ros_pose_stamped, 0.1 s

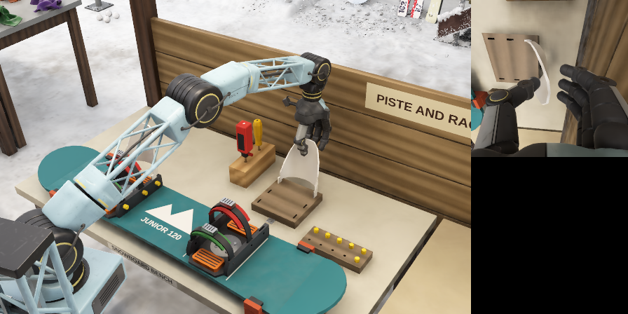R 864 -413 165, -6 2 -100, 95 -29 -6, 34, tips 0 -30 176, 30 28 178, 0 28 178, -30 28 178. Base. Camera -652 -810 1239, 75 33 -58, 36 -93 -6
pose: {position: {x: 0.8636, y: -0.4134, z: 0.1650}, orientation: {x: -0.804, y: -0.594, z: 0.018, w: 0.024}}
gripper: {position: 0.0345}
thumb: {thumb_x: 0.0000, thumb_y: -0.0301, thumb_z: 0.1757}
index: {index_x: 0.0303, index_y: 0.0275, index_z: 0.1778}
middle: {middle_x: 0.0000, middle_y: 0.0277, middle_z: 0.1779}
ring: {ring_x: -0.0303, ring_y: 0.0278, ring_z: 0.1780}
base: {forward: 0.0000, left: 0.0000, turn_left: 0.000}

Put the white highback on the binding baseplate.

pose: {position: {x: 0.8640, y: -0.4130, z: 0.1655}, orientation: {x: -0.804, y: -0.594, z: 0.018, w: 0.024}}
gripper: {position: 0.0270}
thumb: {thumb_x: 0.0000, thumb_y: -0.0256, thumb_z: 0.1757}
index: {index_x: 0.0303, index_y: 0.0235, index_z: 0.1778}
middle: {middle_x: 0.0000, middle_y: 0.0232, middle_z: 0.1779}
ring: {ring_x: -0.0303, ring_y: 0.0232, ring_z: 0.1780}
